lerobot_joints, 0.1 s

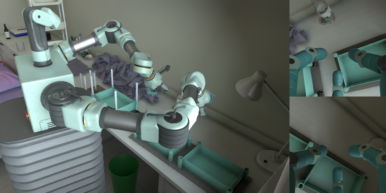R joints 91 51 -86 97 -125 69 -81, 653 -248 1095, 59 25 -77, 38 -92 -1, 39, tips 0 -27 146, 24 14 146, -24 14 146. L joints 110 0 -108 97 -143 109 -5, 556 -22 1095, 59 26 -77, 39 -92 -1, 39, tips 0 28 147, 24 -14 147, -24 -14 147. Torso joints 424. Base. Camera -55 -941 1699, 42 75 -51, 88 -48 2
{"right_j1.pos": 91.1, "right_j2.pos": 51.1, "right_j3.pos": -85.8, "right_j4.pos": 97.0, "right_j5.pos": -124.9, "right_j6.pos": 68.6, "right_j7.pos": -81.2, "right_grip.pos": 28, "right_thumb_x.pos": 0.0, "right_thumb_y.pos": -27.4, "right_thumb_z.pos": 146.5, "right_index_x.pos": 24.0, "right_index_y.pos": 13.8, "right_index_z.pos": 146.3, "right_middle_x.pos": -24.1, "right_middle_y.pos": 13.7, "right_middle_z.pos": 146.3, "left_j1.pos": 109.5, "left_j2.pos": -0.2, "left_j3.pos": -107.9, "left_j4.pos": 97.4, "left_j5.pos": -143.2, "left_j6.pos": 109.4, "left_j7.pos": -4.6, "left_grip.pos": 28, "left_thumb_x.pos": 0.0, "left_thumb_y.pos": 27.5, "left_thumb_z.pos": 146.8, "left_index_x.pos": 24.1, "left_index_y.pos": -13.8, "left_index_z.pos": 146.8, "left_middle_x.pos": -24.1, "left_middle_y.pos": -14.1, "left_middle_z.pos": 146.8, "t1.pos": 424.2, "forward.pos": 0.0, "left.pos": 0.0, "turn_left.pos": 0.0}

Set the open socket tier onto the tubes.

{"right_j1.pos": 91.2, "right_j2.pos": 51.0, "right_j3.pos": -85.9, "right_j4.pos": 97.0, "right_j5.pos": -125.1, "right_j6.pos": 68.8, "right_j7.pos": -81.0, "right_grip.pos": 28, "right_thumb_x.pos": 0.0, "right_thumb_y.pos": -27.4, "right_thumb_z.pos": 146.0, "right_index_x.pos": 24.2, "right_index_y.pos": 13.8, "right_index_z.pos": 146.2, "right_middle_x.pos": -23.6, "right_middle_y.pos": 13.9, "right_middle_z.pos": 145.8, "left_j1.pos": 109.5, "left_j2.pos": 0.1, "left_j3.pos": -107.9, "left_j4.pos": 97.6, "left_j5.pos": -143.2, "left_j6.pos": 109.4, "left_j7.pos": -4.5, "left_grip.pos": 28, "left_thumb_x.pos": 0.0, "left_thumb_y.pos": 27.8, "left_thumb_z.pos": 146.9, "left_index_x.pos": 24.4, "left_index_y.pos": -14.1, "left_index_z.pos": 147.1, "left_middle_x.pos": -24.4, "left_middle_y.pos": -14.4, "left_middle_z.pos": 147.1, "t1.pos": 424.2, "forward.pos": 7.6, "left.pos": -47.8, "turn_left.pos": -1.4}
